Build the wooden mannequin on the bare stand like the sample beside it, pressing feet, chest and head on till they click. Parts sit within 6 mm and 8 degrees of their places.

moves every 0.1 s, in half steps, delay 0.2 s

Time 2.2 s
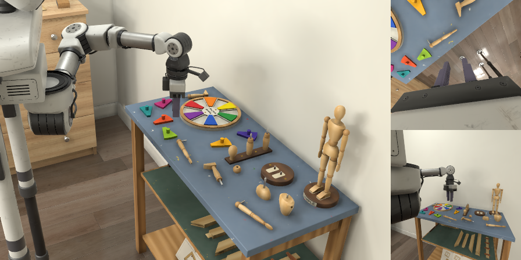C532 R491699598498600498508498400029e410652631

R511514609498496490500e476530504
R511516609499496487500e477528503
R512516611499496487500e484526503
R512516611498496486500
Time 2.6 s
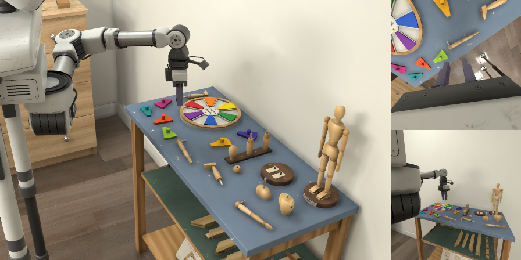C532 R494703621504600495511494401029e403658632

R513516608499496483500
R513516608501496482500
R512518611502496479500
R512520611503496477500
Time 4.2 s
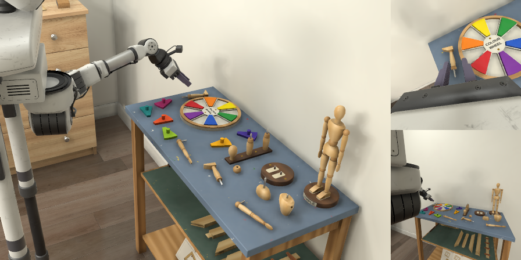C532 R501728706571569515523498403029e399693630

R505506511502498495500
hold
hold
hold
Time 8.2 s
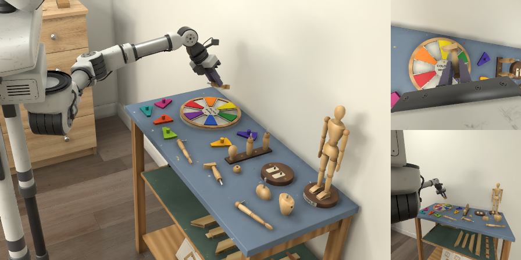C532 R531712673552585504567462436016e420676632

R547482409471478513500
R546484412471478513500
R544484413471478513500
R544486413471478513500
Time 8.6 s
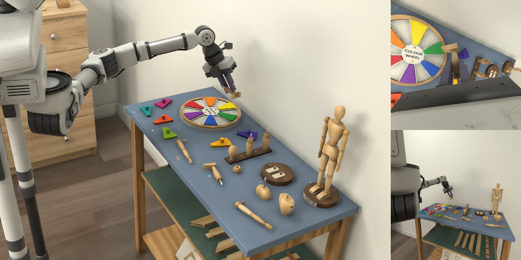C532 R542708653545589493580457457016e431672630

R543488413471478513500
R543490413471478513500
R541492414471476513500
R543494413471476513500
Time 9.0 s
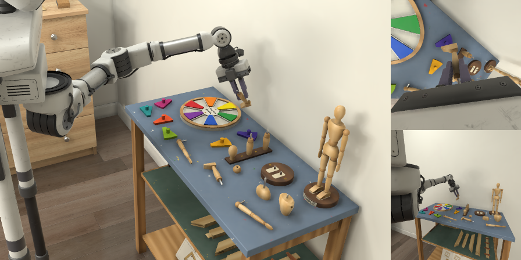C532 R551705635538591481589459480016e442669626

R543496413472478515500
R541502414472478515500
R542506416472478515500
R540512417472476515500
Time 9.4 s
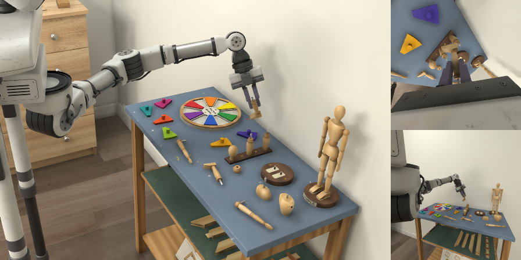C532 R560704616533589468594466504016e453669621

R540518417472476515500
R539528419473476514500
R538534422473478514500
R535542430475478513500
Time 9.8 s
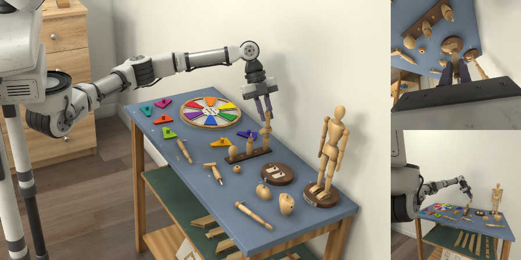C532 R568706599530585456594480526016e462672615

R529544437477480512500
R519536454483486510500
R512524473489492505500
R506512489495496502500
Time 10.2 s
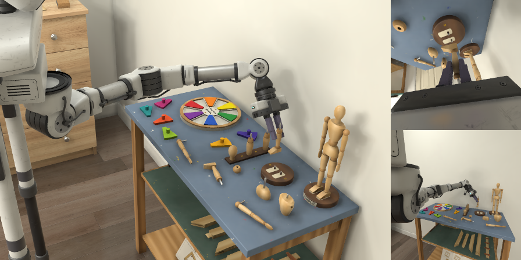C532 R576715583530579446590496543016e468678609

R502506495498498501500
hold
R502500499
hold
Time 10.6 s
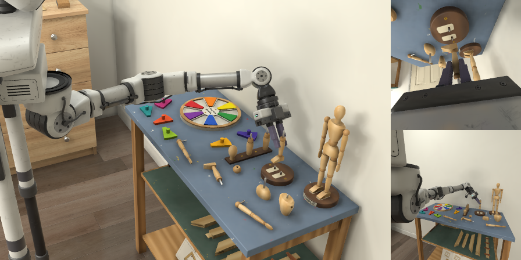C532 R577718579530577443588501547016e470680607

hold
hold
R504516489
R509532481
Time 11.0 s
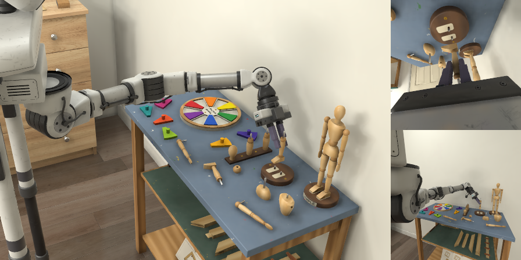C532 R577718579530577443588501547016e470680607

R510540478
R509536485
R504528494
R502520499502498499500
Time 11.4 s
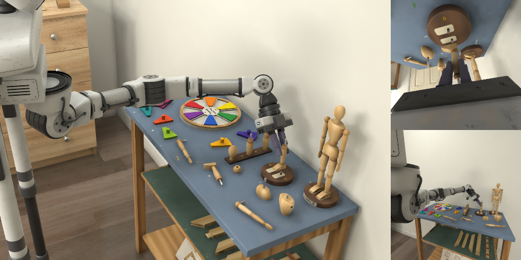C532 R579724576530577443588501547016e471683606

R500512500
hold
hold
R500500500500500500500
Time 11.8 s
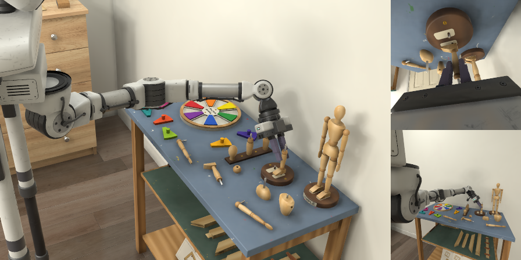C532 R579728575530577444588500548016e471685605

hold
R502508499
R502516499
R503518497
R503518497
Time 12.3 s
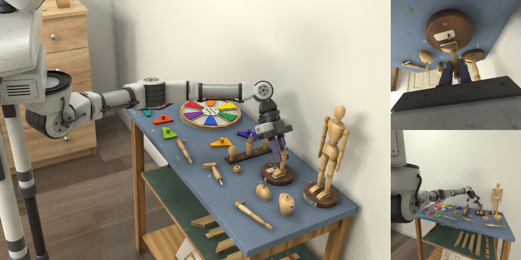C532 R579729575530577444588500547016e471685605

R503524497
R505530496
hold
R505530496
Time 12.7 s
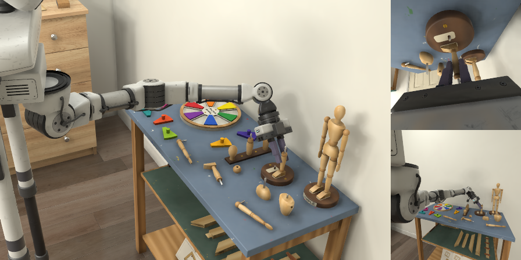C532 R579730575531576443588500547016e471686605

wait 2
R503522497
R503514497
R502506499
R500498500
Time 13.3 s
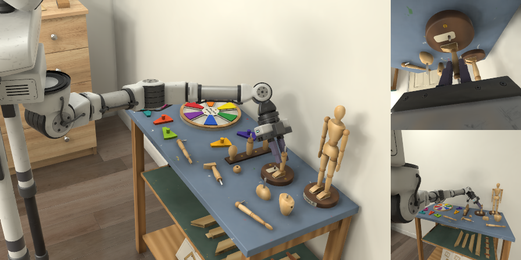C532 R579730575531576443588500547016e471687605

R500496500
hold
hold
R500496500501500502512
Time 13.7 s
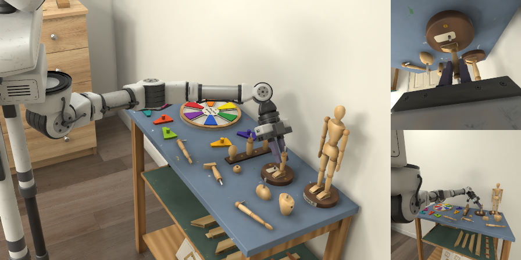C532 R579730575530577444588500547016e471686605

hold
R500496500500500500500
hold
hold
hold
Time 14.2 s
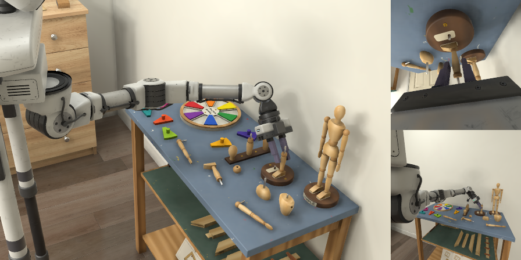C532 R579729575530577444588500547028e471685605

hold
hold
R494486511
R486468524
R481458532e486488517
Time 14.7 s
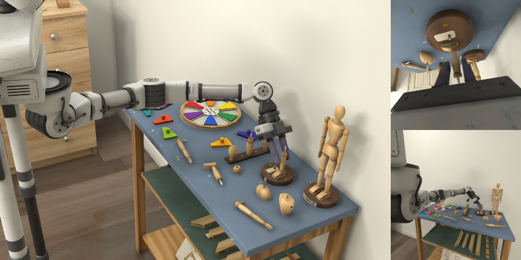C532 R579729575530577444588500547028e471686605

R481458530503500501500
R479470527513502505500
R475480518525504507513
R464492507531504510500
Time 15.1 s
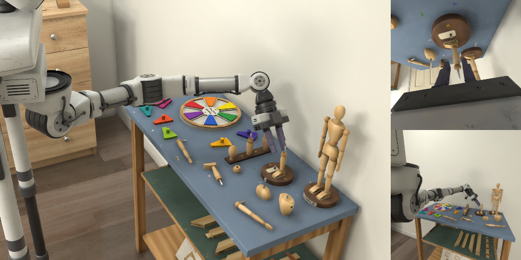C532 R576722581530578444588500548028e468683608

R452502501533504511500
R444510492535506511500
R442516487536506512500
R440516483536504512500
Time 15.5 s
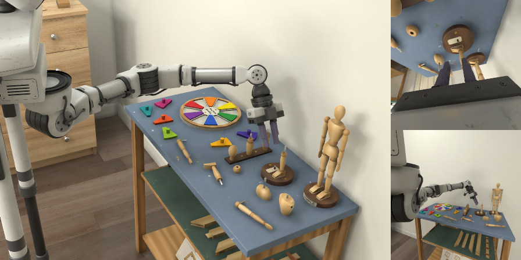C532 R569719583523589461589496545034e465675612

R440516483536504512500
R442516482534506513500
R444514483533506516500
R444514483533504516500
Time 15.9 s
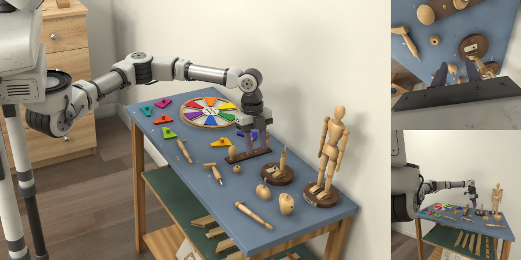C532 R556723580515598485591492540041e461667615

R446512482535504515500
R446512482534504518500
R449512483534506518500
R450512485532506519500
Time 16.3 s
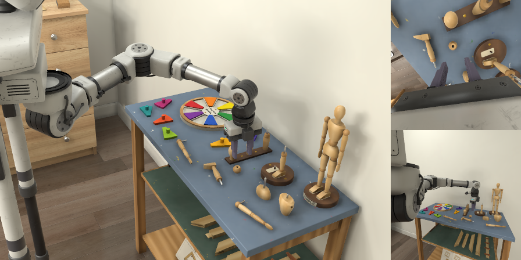C532 R544726577504599510593492535041e462659613

R451512484532504519500
R458510488530504518500
R465510489526504515500
R475506493519502509500
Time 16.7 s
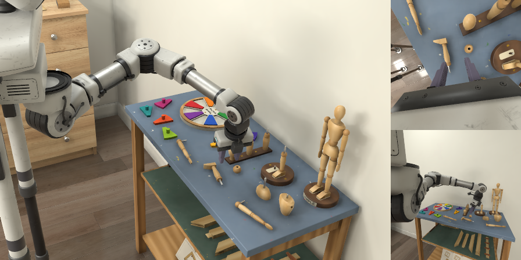C532 R533728573493594533595497530041e467654608

R485504496511502506500
R493502499506502504500
R496502500
R497502499501500502500
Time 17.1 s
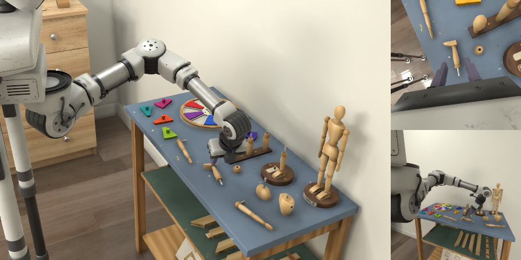C532 R528729572487587547596499528041e471652603

hold
R500500500
hold
hold
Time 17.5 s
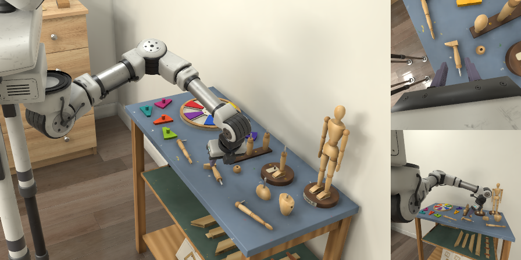C532 R527730572486586548596500527041e472652602

R499522507
R499544512e500530509
R496558515
R496554515
R497546512
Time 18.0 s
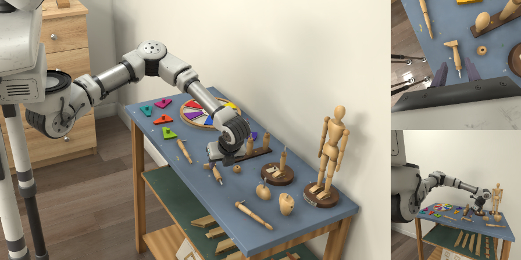C532 R527734573486587548596500527041e472655603

R498536510
R500520504
hold
hold
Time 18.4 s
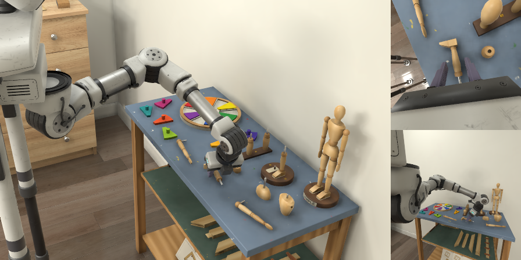C532 R526744576486586548596501527041e472660604

R500500500498500501460
hold
R500500500500500500500
hold
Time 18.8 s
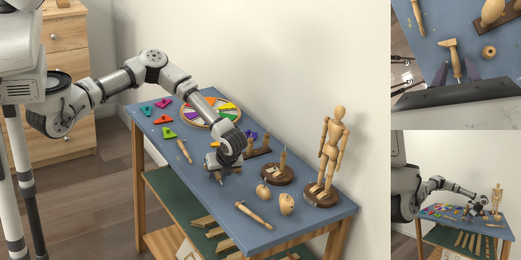C532 R526745576486587548596501527041e472661605

hold
hold
hold
hold
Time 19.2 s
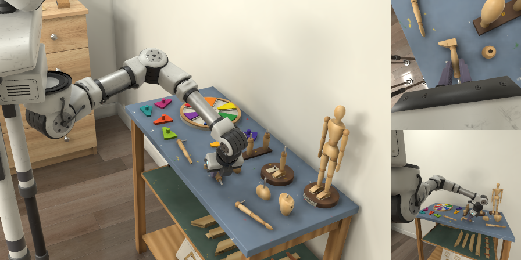C532 R526745576486587548596501527017e472661605

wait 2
R500482500
R500464500
R502460499494500496500
R504468498488500492500
R508472499479498487500
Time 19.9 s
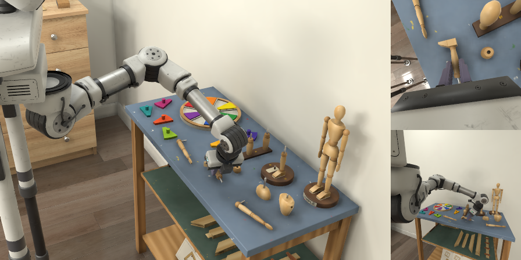C532 R526741576486587548596501527016e471659605

R515472495471498484500
R523472497468498481500
R526474499468498481500
R531474501468498481500
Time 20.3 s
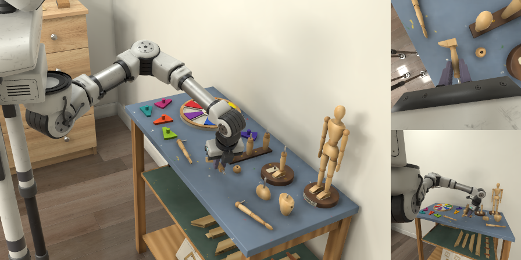C532 R528735575493593535596497528016e465656610

R537474504466498482500
R539474505466498482500
R540478506464498483500
R541480508465498485500
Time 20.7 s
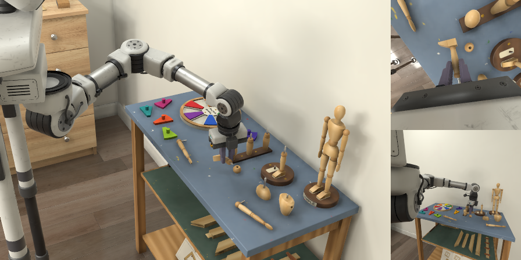C532 R535729575505599512595491531016e456659617

R543484509465498485500
R546486510465498485500
R548488514466498487500
R551488517466496487500
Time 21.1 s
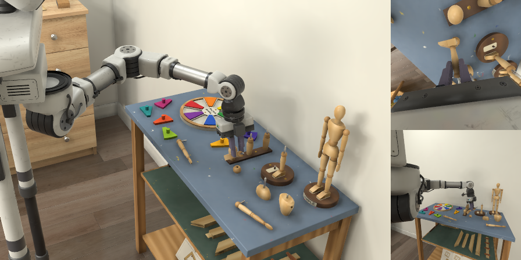C532 R543725577516598486593489535016e451667622

R555488520466496487500
R558488522464498488500
R560488522465498489500
R557488521465496489500
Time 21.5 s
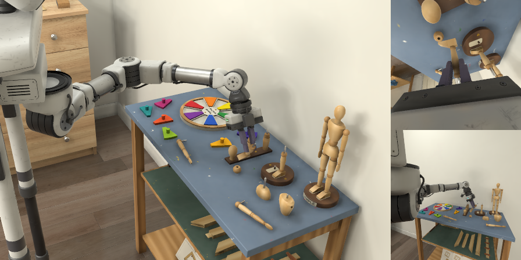C532 R554722580526589463591490540016e451677622

R554488518465496489500
R547488517465496489500
R539490513465496489500
R528492509465496491500
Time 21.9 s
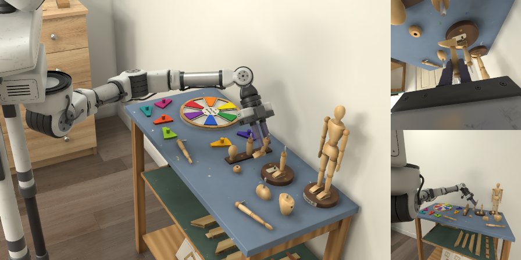C532 R566720584533574442590495544016e457685617

R519494504471498493500
R512496501481498496500
R506496499488498497500
R502498499493500499500
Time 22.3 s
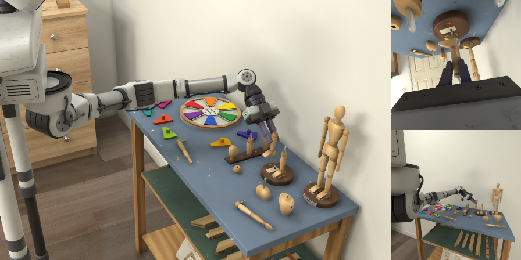C532 R572718586538556426589501546016e462691612

R500500500497500499500
hold
hold
hold
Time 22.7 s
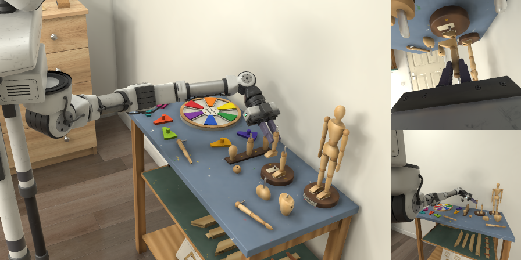C532 R573717586539551423589502547016e462693611

R506516489
R512532477
R511538475
R508536483
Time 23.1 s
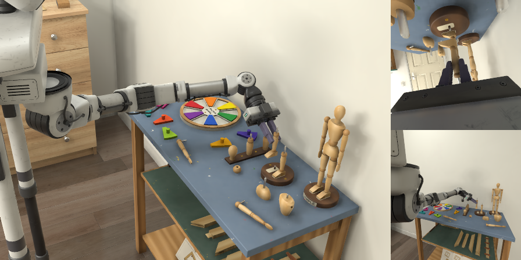C532 R574718585539551423588502547016e462693611

R503530492499500498500
R501522497
R500512500
R500504500
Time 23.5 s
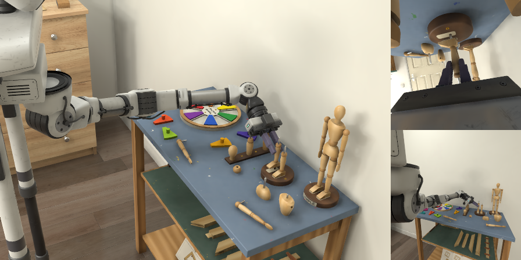C532 R575726581539550423589502546016e464697609

hold
hold
R502506499
R501514497
R501516497
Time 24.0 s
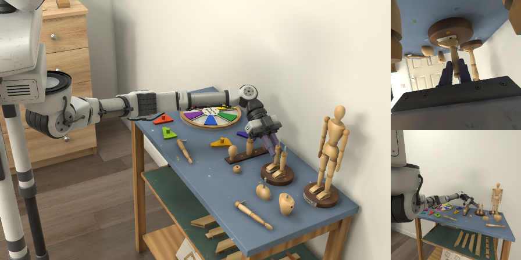C532 R575727581540550423589501546016e463698609

R501514497
R503520497
R504522494
R504524494
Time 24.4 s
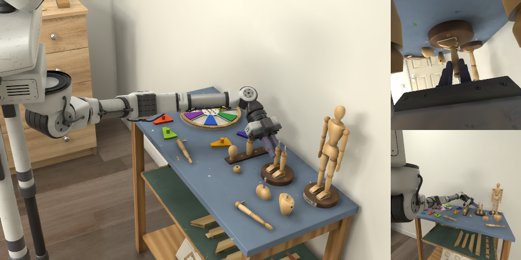C532 R575729581540549423589501547016e464699608

hold
hold
R503518497
R501510497
R502504499
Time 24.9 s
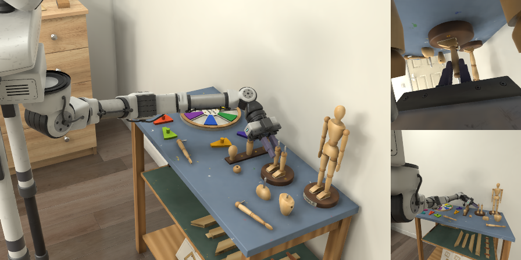C532 R575729581540548422589501546016e464699608

R500498500
R500496500
R500496500501500502500
hold
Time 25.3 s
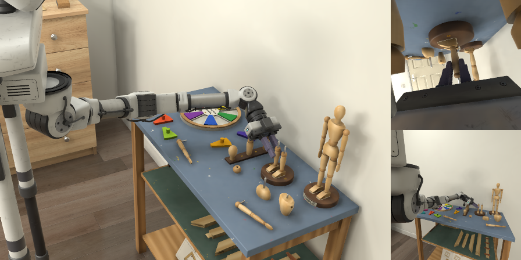C532 R575729581540550423589501546016e463699608

hold
R500496500500500500512
hold
hold
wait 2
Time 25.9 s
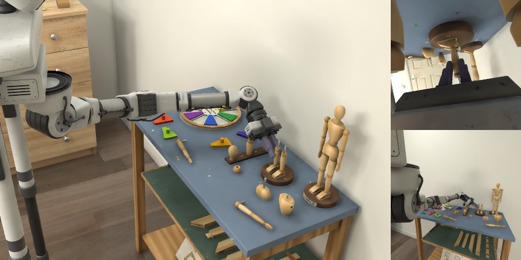C532 R575729581539551423589501546016e463698608

hold
hold
hold
hold
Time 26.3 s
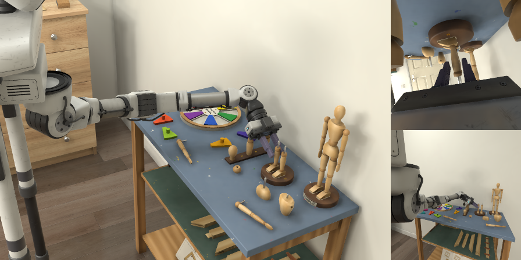C532 R575728582539550423589501546028e464698609

R492490517
R484480533
R477472543
R478476540502502499500
R485484526512506497500
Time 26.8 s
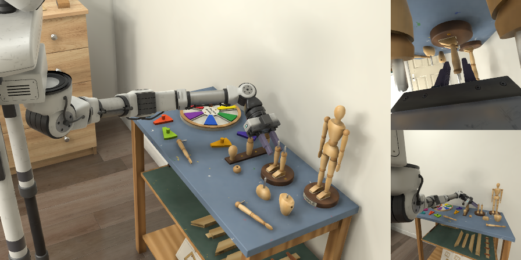C532 R574726585539550423589501546028e462697610

R493494514523508492500
R495500504530510489500
R493500505534512487500
R492496508534514487500
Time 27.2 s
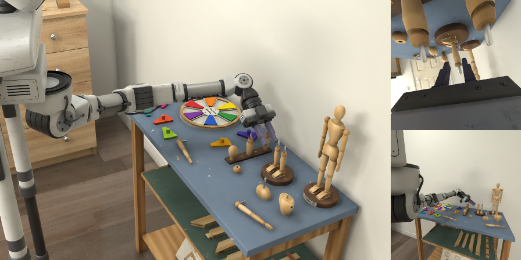C532 R571723591538555426590495543028e460694613

R491494509534514487518
R488492507534514487500
R486494508532514488500
R487490510532516488500e486482513
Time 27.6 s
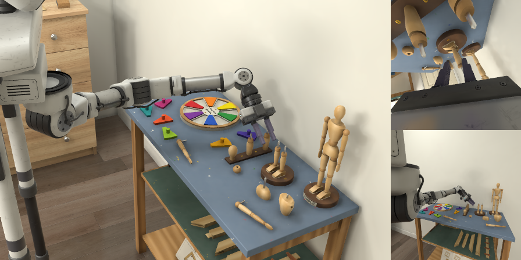C532 R569722592538568438592477531028e458689616

R487490510532516488500e488484512
R484488509532516488500
R484488509533516490500
R483486512533518490500
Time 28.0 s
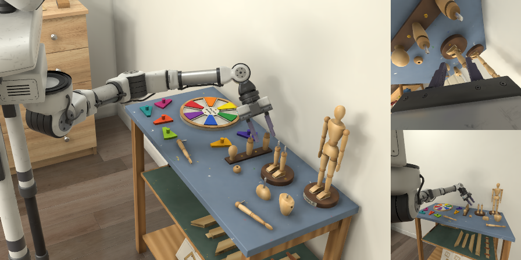C532 R566720594538578451592464514046e454685619

R484486509531518491500
R484488509531518491500
R484486509530520489500
R484488509530520489500
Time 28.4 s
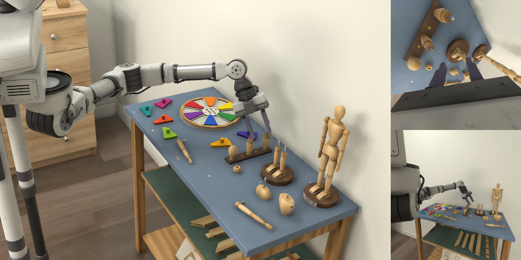C532 R563718597539585465589456492046e450680622

R485488511531520491500
R489490509531520491500
R491492509529520492500
R490494507529522492500
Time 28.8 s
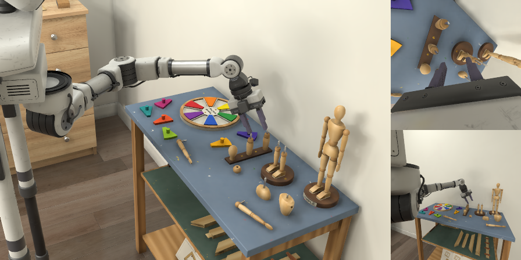C532 R560715599542588479583453469046e446675624

R490496507529522492500
R491496509529522492500
R491500509529522492500
R492502508529522492500
